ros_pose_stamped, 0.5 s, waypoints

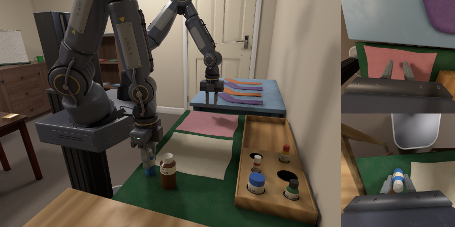R 297 -207 50, 0 0 -100, 0 100 0, 31. L 392 324 58, 0 0 -100, 100 -2 0, 28. Base. Camera 559 -694 418, -33 87 -37, 94 34 -4
right_pose: {position: {x: 0.2966, y: -0.2066, z: 0.0495}, orientation: {x: 0.001, y: 1.000, z: 0.002, w: 0.000}}
right_gripper: {position: 0.0314}
left_pose: {position: {x: 0.3919, y: 0.3236, z: 0.0584}, orientation: {x: 0.713, y: 0.702, z: 0.000, w: 0.000}}
left_gripper: {position: 0.0280}
base: {forward: 0.0000, left: 0.0000, turn_left: 0.000}

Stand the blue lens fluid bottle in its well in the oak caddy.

right_pose: {position: {x: 0.3009, y: -0.2047, z: 0.0843}, orientation: {x: 0.001, y: 1.000, z: 0.002, w: 0.000}}
right_gripper: {position: 0.0250}
left_pose: {position: {x: 0.3920, y: 0.3237, z: 0.0583}, orientation: {x: 0.713, y: 0.702, z: 0.000, w: 0.000}}
base: {forward: -0.0001, left: -0.0001, turn_left: 0.000}
